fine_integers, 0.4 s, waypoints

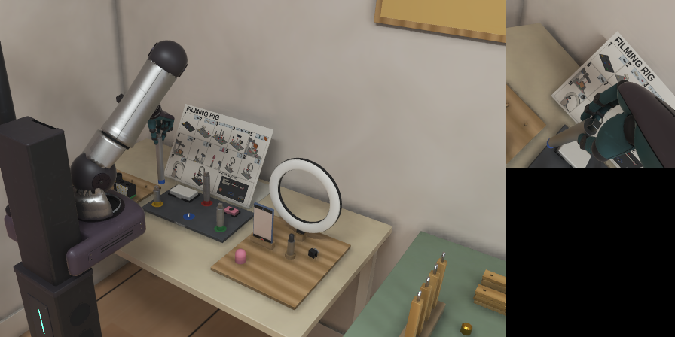R 525 236 979, 0 3 -100, 95 31 1, 17, tips 14 28 124, 24 59 126, 6 61 125, -10 43 56, -22 41 51. Base. Camera -679 -1016 1781, 72 50 -47, 58 -81 2
52522,23646,97932,-18403,-25274,-412,1692,1442,2839,12422,2362,5942,12581,599,6121,12506,-999,4329,5560,-2171,4139,5067,0,0,0

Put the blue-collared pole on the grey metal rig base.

47108,8184,97539,-18401,-25243,-344,201,1698,4829,11810,2143,4760,12147,572,5319,12178,-1013,4358,5538,-2095,4053,5146,-3,1,3
